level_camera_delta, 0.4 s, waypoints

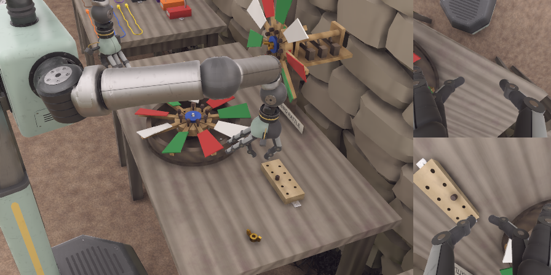R 177 955 1084, -7 100 2, -99 -7 15, 23, tips 0 -21 145, 23 103 129, 0 20 146, -23 103 129. L -352 908 1501, 4 100 -5, -70 6 71, 65, tips 0 42 145, 23 -103 129, 0 -41 146, -23 -102 129. Base. Camera 1049, 0 63 77, 100 -1 0

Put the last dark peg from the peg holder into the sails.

R553521456499514500501t500499500i500500500m500500500r500499500 L500500500500500500501t500500500i500500500m500500500r500500500 B500500500
